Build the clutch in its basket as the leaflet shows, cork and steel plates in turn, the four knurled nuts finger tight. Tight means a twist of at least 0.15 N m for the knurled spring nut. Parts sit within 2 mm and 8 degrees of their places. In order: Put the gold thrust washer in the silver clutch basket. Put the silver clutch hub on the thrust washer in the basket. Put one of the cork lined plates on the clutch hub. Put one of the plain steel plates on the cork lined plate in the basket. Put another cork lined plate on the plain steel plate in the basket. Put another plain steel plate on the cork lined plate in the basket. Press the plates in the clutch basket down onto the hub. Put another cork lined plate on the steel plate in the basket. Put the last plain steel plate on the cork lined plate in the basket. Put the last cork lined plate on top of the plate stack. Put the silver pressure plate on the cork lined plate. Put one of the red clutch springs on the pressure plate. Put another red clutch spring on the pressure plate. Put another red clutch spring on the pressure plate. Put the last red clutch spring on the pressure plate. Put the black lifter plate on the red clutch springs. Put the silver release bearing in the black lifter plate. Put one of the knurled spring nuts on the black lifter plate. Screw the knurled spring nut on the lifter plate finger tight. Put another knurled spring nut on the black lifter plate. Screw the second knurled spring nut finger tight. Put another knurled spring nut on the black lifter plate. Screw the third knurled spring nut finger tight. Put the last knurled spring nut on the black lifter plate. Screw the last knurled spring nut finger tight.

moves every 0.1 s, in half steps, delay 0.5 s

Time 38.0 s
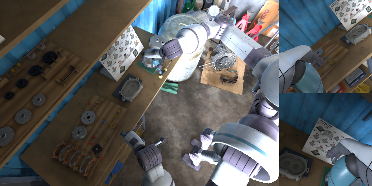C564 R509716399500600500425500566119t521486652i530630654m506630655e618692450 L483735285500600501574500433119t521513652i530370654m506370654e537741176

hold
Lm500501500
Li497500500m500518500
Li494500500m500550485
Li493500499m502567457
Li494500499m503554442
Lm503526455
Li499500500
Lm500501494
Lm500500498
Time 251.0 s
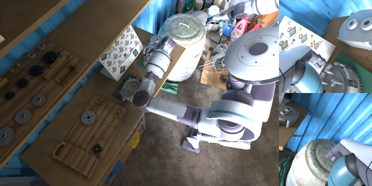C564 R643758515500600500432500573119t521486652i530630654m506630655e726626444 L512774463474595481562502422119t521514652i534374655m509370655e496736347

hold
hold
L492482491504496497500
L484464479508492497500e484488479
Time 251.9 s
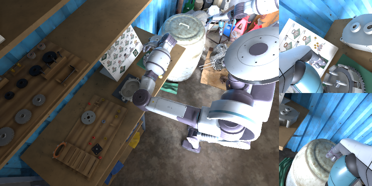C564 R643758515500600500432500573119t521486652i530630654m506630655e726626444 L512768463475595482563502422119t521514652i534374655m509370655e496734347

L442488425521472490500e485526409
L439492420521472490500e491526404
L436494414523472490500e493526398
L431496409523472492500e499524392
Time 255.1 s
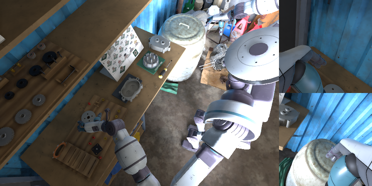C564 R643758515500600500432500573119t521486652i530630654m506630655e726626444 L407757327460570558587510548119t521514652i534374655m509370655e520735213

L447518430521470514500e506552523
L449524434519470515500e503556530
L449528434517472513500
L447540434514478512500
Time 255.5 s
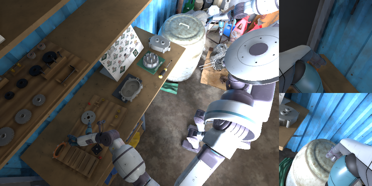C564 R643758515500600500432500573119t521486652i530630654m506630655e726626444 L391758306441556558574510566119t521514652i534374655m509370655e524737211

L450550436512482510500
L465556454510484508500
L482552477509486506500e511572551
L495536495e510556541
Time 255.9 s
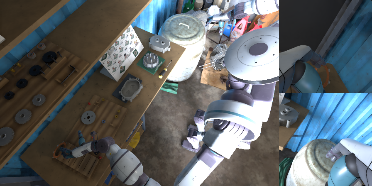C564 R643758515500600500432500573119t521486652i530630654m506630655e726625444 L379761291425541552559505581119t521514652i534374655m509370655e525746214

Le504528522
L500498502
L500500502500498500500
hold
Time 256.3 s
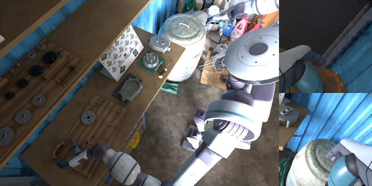C564 R643758515500600500432500573119t521486652i530630654m506630655e726625444 L369769278416532545548501588119t521514652i534374655m509370655e526756221

hold
L483508509
L466516516
L459522522e471512544
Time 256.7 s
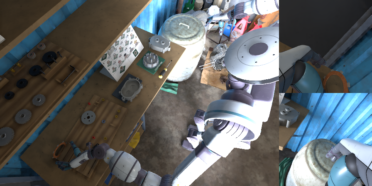C564 R643758515500600500432500573119t521486652i530630654m506630655e727626444 L368774277415529543545500589119t521514652i534374655m509370655e527763226

L461520519e471508542
L462514517e473506540
L468510514e476506537
L481506509e486504523
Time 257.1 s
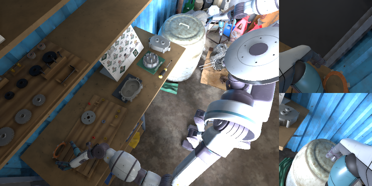C564 R643758515500600500432500573119t521486652i530630654m506630655e726626444 L368774277414529542544500590119t521514652i534374655m509370655e527764228

Le496502509
hold
hold
L500500500
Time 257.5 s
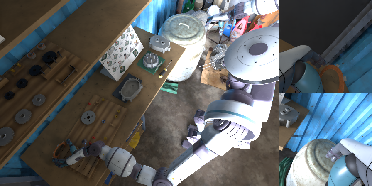C564 R643758515500600500432500573119t521486652i530630654m506630655e726626444 L358778281414529542544500590119t521514652i534374655m509370655e521766236

L498502500
hold
L498500500
hold
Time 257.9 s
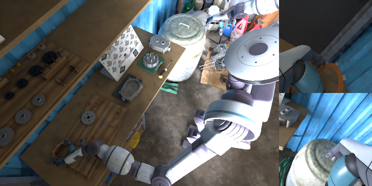C564 R643758515500600500432500573119t521486652i530630654m506630655e726626444 L356779282414529542544500590119t521514652i534374655m509370655e519767239

L500500500
Lt500494502i500500499m500501500
Lt500491502i500503500m500505500
Lt500492501i500502500
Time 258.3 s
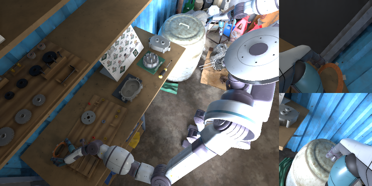C564 R643758515500600500432500573119t521486652i530630654m506630655e726626444 L356779283414529542544500590119t521514652i534374655m509370655e519767240

Lt500495500i500496499m500505500
Lt500502500i500493498m500505500
Lt500499500i500494498m501500500
Lt500494501i500499499m500502500
Lt500487502i500502501m500502501
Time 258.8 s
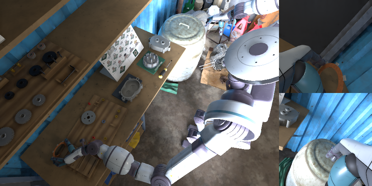C564 R643758515500600500432500573119t521486652i530630654m506630655e726626444 L356779282414529542544500590117t521511653i533376655m509371655e519767240

Lt500488502i500501501m500505501
L500492500m500506501
L500484500t500492501i501503501m500508500
L500474500m499507500
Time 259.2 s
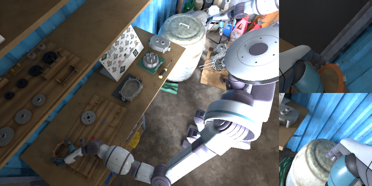C564 R643758515500600500432500573119t521486652i530630654m506630655e726626444 L356779282414529542544500590113t521509653i533374655m509376654e519767240

L500466500
L500460498t500492501e494482487
L500460498e493480485
L500474500t500493500i500502500e496486491
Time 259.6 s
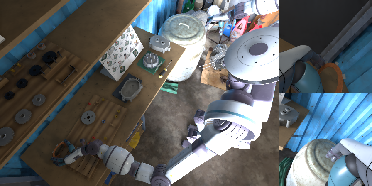C564 R643758515500600500432500573119t521486652i530630654m506630655e726626444 L356778283414529542544500590107t521503654i532376656m510374655e519767240

Li500502500m500502500e498496498
Lt500508498i500494498m500501499
Lt500506498i500496498m500504499
Lt500508499i500500499m500498500
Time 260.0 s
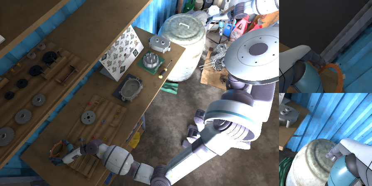C564 R643758515500600500432500573119t521486652i530630654m506630655e726626444 L356772282414529542544500590100t521499654i533378656m509380655e518765238

L506496497t500509500i500501500m500494501
L515490493t500511500i500496500m500490501
L524484487t500511499i500496500m500489500
L530480484i500494498
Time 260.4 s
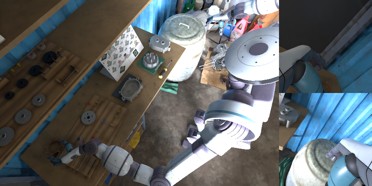C564 R643758515500600500432500573119t521486652i530630654m506630655e727626444 L356769282414529542544500590093t521494654i534379656m509382655e517763237

L530482486i500497499e518486464
L524484489e515486469
L515490493e509492480
Lt500501500e505498493
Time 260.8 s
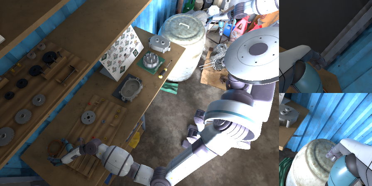C564 R643758515500600500432500573119t521486652i530630654m506630655e726626444 L357768282414529542544500590110t521507653i534376655m509377655e518763236

hold
hold
hold
L502500498
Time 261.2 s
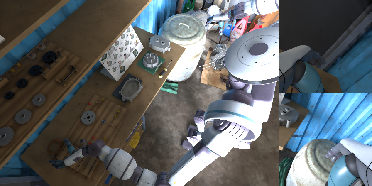C564 R643758515500600500432500573119t521486652i530630654m506630655e726626444 L363764279414529542544500590119t521513652i534370654m509370655e522761229

B500501499
L504500497 B500503498
L506500497500498500500 B500504497
L507500495 B500505497
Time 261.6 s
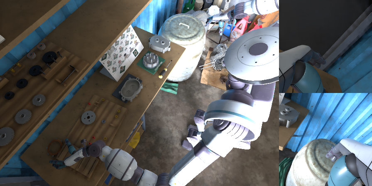C564 R643758515500600500432500573119t521486652i530630654m506630655e726626444 L363764279414529542544500590119t521514652i534371654m509370655e522760228

L509500494 B500506496
L511500494500498500500 B501507495
L513502494 B501508494
L513502494500498500500 B501509494
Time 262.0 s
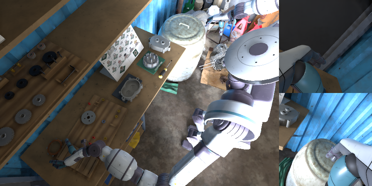C564 R644758514500600500432500573119t521486652i530630654m506630655e727626443 L364764279414529542544500590119t521514652i534371654m509370655e522760228

L515500491500496500500e510496488 B500510493
L516500489e510496486 B500512492
L520500488500496500500e512498486 B500513492
L521502490e514500485 B501513492
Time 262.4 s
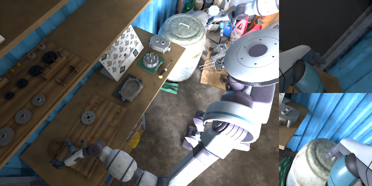C564 R644758512500600500433500574119t521486652i530630654m506630655e727626440 L364763279414529542544500590119t521514652i534371654m509370655e521760225

L520500488500496500500e514498485 B501513491
L521502490500496500500e514498485 B501514490
L523500490500496500500e514500485 B501516489
L524500487500496500500e515498483 B501516489
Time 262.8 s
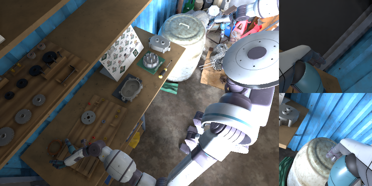C564 R646758508500600500434500576119t521486652i530630654m506630655e727626434 L364764279414529542544500590119t521514652i534371654m509370655e519760222

L526500485500496500500e515498483 B501517489
L526500485500496500500e515498483 B501517489
L526500487500496500500e515498483 B501517488
L526500487500494500500e513498483 B501517488
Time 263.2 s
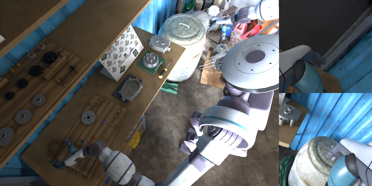C564 R647758504500600500436500577119t521486652i530630654m506630655e726626427 L364764278414529542544500590119t521514652i534371654m509370655e516760217

L526498487e513496483 B501518488
L526502487500496500500e515498483 B501518488
L526500485500494500500e516496485 B501518487
L528504487500494500500e516498485 B501518487
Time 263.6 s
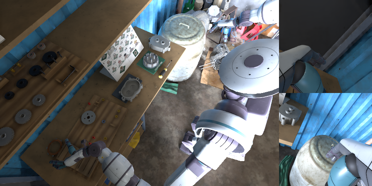C564 R649758497500600500439500579119t521486652i530630654m506630655e726626418 L364764278414529542544500590119t521514652i534371654m509370655e512760211

L528498489 B501518488
L526502487500496500500 B501517488
L524498485500494500500 B501517488
L526502487 B501517488
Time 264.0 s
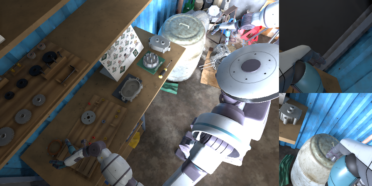C564 R651758490500600500442500581119t521486652i530630654m506630655e725625409 L364763278414529542544500590119t521514652i534371654m509370655e507759206

L526500489500496500500e511494484 B501517489
L524500487500496500500e510494486 B500516490
L523500490500496500500e510496488 B500515490
L522500488500496500500e510498488 B501515490
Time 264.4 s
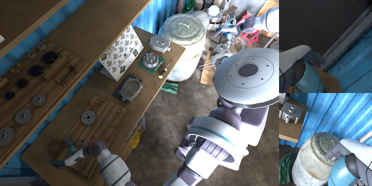C564 R653758483500600500445500583119t521486652i530630654m506630655e724626399 L364764278414529542544500590119t521514652i534371654m509370655e502758200

L523498490500496500500e510498490 B501514490
L519502491500496500500e510500490 B501513491
L517500493500496500500 B501512491
L519500492 B501512492
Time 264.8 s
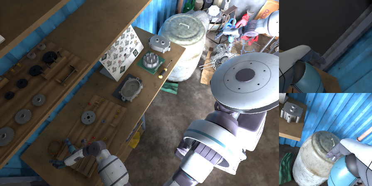C564 R654758476500600500447500585119t521486652i530630654m506630655e722626390 L364764279414529542544500590119t521514652i534371654m509370655e497758196

L517498493500498500500 B500511493
L515500491500498500500 B500510494
L513500494500496500500 B500508494
L511500494 B500507495
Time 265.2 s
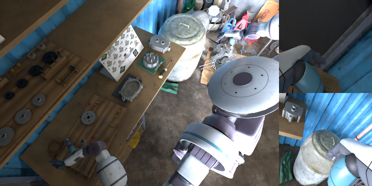C564 R655758471500600500450500587119t521486652i530630654m506630655e721626383 L364764279414529542544500590119t521514652i534371654m509370655e492757192

L508500497 B500506496
L508500497e501492494 B501505497
L506500497 B501504497
L504500499500498500500 B500503498
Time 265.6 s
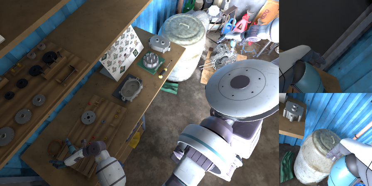C564 R656758467500600500452500587119t521486652i530630654m506630655e719625377 L364764279414529542544500590119t521514652i534371654m509370655e489758190

hold
L502498500
hold
hold
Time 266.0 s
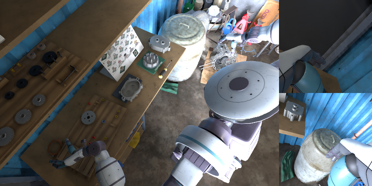C564 R656758464500600500453500588119t521486652i530630654m506630655e719626374 L364764279414529542544500590119t521514652i534371654m509370655e487758188

hold
hold
L494500501497500494500e495504507
L489500504494500487500e491510518
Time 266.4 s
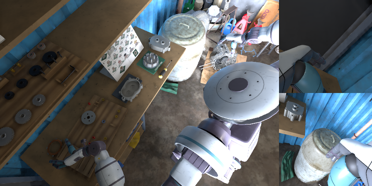C564 R656758463500600500453500588119t521486652i530630654m506630655e718626373 L363764279414529542544500590119t521514652i534371654m509370655e486758188

L479502508490498479500e481514530
L474504511487498472500e467500532
L470506514486498468500e455484535
L468502514486498466500
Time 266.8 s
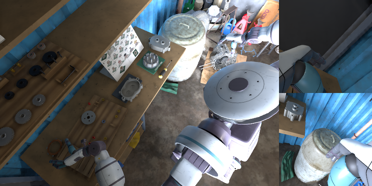C564 R656758463500600500453500588119t521486652i530630654m506630655e718626373 L364764279414529542544500590119t521514652i534371654m509370655e486758188

L468506512483498464500
L470506512483500464500
L470508512486500466500
L470510512486498466500
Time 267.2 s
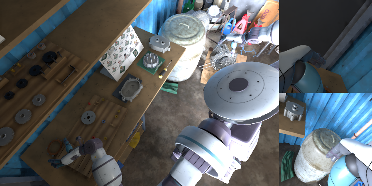C564 R657758463500600500453500588119t521486652i530630654m506630655e718625373 L361765280417540539543500590119t521514652i534371654m509370655e482759193

L470510514484498466500e450482560
L470510514484498466500e448470558
L470512512484498466500e450472562
L470512512486498466500
